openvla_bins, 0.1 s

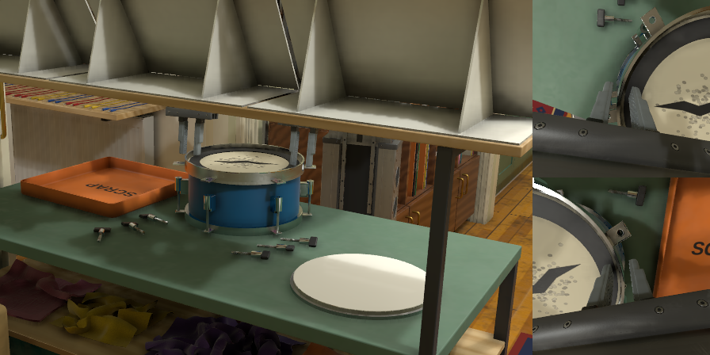R -174 -65 1756, -7 99 14, -95 -11 29, 24. L 77 -37 1679, -10 99 5, -95 -11 29, 24. Base. Camera 1386, 3 -96 -27

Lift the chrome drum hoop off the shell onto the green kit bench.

128 128 128 128 128 128 55 128 128 128 128 128 128 57 128 128 128
